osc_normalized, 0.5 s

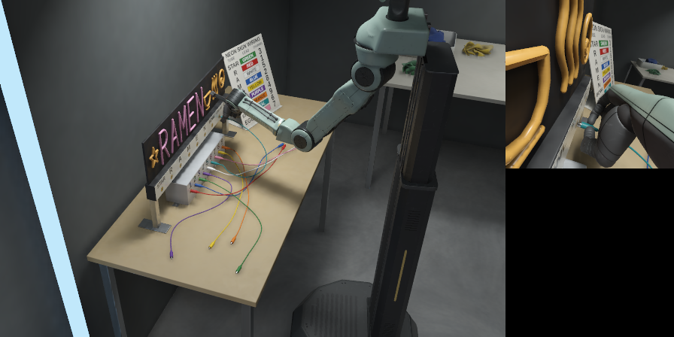R 657 -426 1005, 42 -15 -89, -28 -96 3, 0, tips 22 42 128, 25 66 132, 9 54 77, -14 51 69. Base. Camera 229 1709 2305, 11 -80 -59, -99 -14 0

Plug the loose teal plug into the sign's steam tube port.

[0.006, -0.003, -0.002, 0.000, 0.000, 0.000, 0.99, 0.000, 0.006, -0.006, -0.001, -0.013, -0.006, 0.000, 0.000, 0.000, 0.000, 0.000, 0.000, 0.000, 0.000, 0.000]
